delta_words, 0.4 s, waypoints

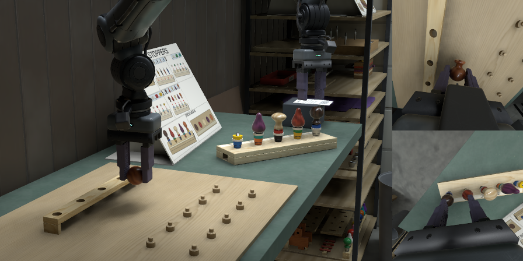R 307 288 1602, 0 100 -7, -86 -4 -50, 49. L -121 362 1143, 0 100 3, 95 1 -31, 38. Base. Camera 439, 0 23 97, 100 1 0

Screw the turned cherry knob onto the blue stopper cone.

R left 69 up 18 near 72 tipnear 12 ccw 19 tipleft 4 L right 45 up 18 away 43 tipaway 8 cw 34 tipleft 3 close 37 B500500500
